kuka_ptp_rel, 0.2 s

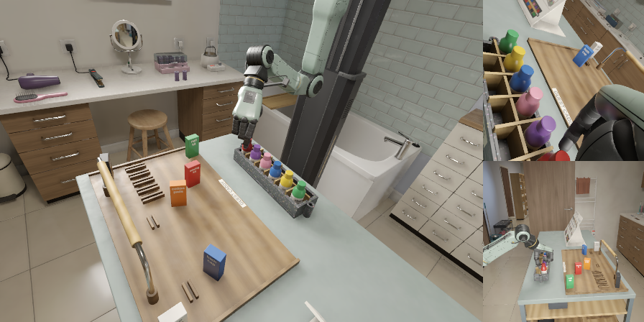R joints 0 -8 127 20 -88 -30, 464 83 98, -2 -1 -100, 82 57 -2, 19, tips 20 29 149, 20 83 150, 8 52 89, -14 48 80. Torso joints 774. Base. Camera 966 550 527, -57 -55 -61, -75 65 12

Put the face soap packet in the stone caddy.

PTP_REL {A1 -0.14, A2 1.06, A3 1.60, A4 -0.08, A5 -2.46, A6 1.01}
GRIP(18.3)
